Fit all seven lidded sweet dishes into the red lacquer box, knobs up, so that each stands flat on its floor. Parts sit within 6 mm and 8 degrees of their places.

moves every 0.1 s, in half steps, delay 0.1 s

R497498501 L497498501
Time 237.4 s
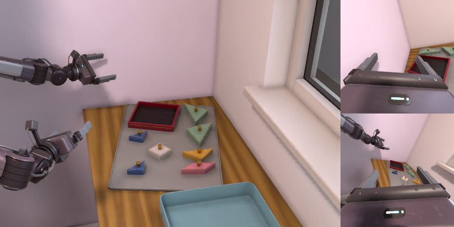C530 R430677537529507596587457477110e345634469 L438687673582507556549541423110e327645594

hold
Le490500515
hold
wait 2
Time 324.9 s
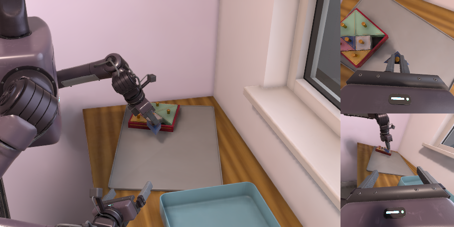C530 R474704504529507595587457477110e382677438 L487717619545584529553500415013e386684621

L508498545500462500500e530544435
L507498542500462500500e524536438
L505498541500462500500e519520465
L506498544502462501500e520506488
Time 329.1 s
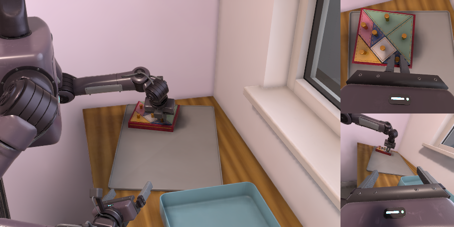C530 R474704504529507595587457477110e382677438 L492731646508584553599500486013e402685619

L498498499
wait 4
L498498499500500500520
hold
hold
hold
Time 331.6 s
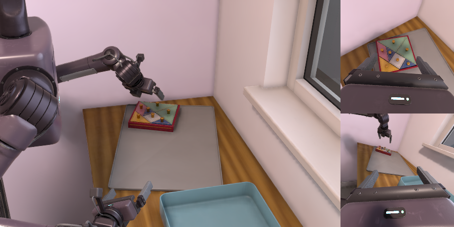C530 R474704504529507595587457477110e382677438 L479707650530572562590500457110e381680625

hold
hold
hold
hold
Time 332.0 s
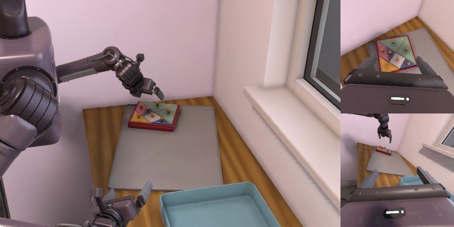C530 R474704504529507595587457477110e382677438 L479707650530572562590500457110e381681624

hold
hold
hold
hold
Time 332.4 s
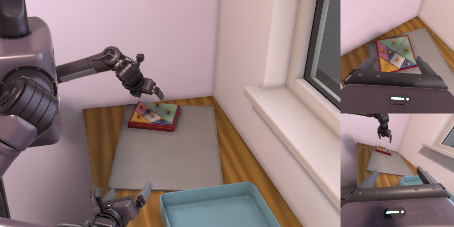C530 R474704504529507595587457477110e382677438 L479707650530572562590500457110e381681624

done
